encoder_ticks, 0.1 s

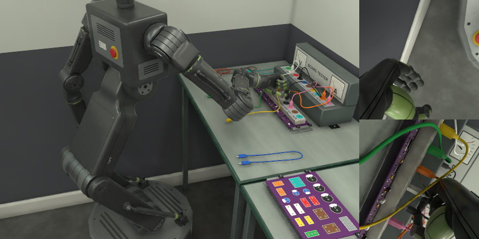R joints 35 35 -57 90 -30 -81 10, 567 -352 882, 22 -94 -25, 97 24 -5, 1, tips 18 35 107, 18 56 109, 6 45 62, -10 43 56, -22 42 51. L joints -34 11 -1 44 9 -29 37, -161 304 439, -69 -32 -65, -40 -58 71, 36, tips 15 -21 124, 21 -72 126, 4 -73 125, -12 -73 122, -27 -75 109. Torso joints 445. Base. Camera -649 -1121 1668, 52 65 -55, 77 -63 -1
2446,2444,1399,3069,1708,1121,2159,1,18,35,107,18,56,109,6,45,62,-10,43,56,-22,42,51,1667,2171,2033,2553,2155,1716,2473,36,15,-21,124,21,-72,126,4,-73,125,-12,-73,122,-27,-75,109,445,0,0,2048

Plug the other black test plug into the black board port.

2442,2442,1397,3064,1704,1126,2164,0,19,49,99,21,42,100,6,45,62,-10,43,56,-22,42,51,1667,2171,2033,2553,2155,1716,2473,37,15,-21,125,21,-72,126,4,-73,125,-12,-73,122,-27,-76,110,445,0,0,2048
